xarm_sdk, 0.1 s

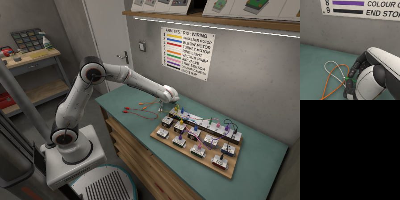R 722 71 36, -6 53 -84, 98 18 4, 0, tips 24 53 155, 26 79 157, 9 62 98, -14 58 87, -30 57 79. Base. Camera 191 -675 731, 38 70 -60, 85 -52 -7
arm.set_servo_cartesian([721.6, 71.3, 35.9, 177.1, -32.3, 102.1])
arm.set_gripper_position(0)
arm.move_thumb(24.3, 53.3, 154.7)
arm.move_index(26.4, 78.9, 156.9)
arm.move_middle(9.2, 61.8, 98.2)
arm.move_ring(-13.9, 58.0, 87.4)
arm.move_little(-30.4, 57.0, 79.2)
base.move(0.0, 0.0, 0.0)

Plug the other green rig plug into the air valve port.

arm.set_servo_cartesian([721.7, 71.0, 38.4, 177.2, -32.3, 102.1])
arm.move_thumb(25.3, 61.3, 150.7)
arm.move_index(27.2, 70.9, 152.9)
arm.move_middle(9.2, 61.9, 94.3)
arm.move_ring(-13.9, 59.0, 83.4)
arm.move_little(-30.4, 58.0, 76.2)
base.move(-0.1, 0.1, 0.0)
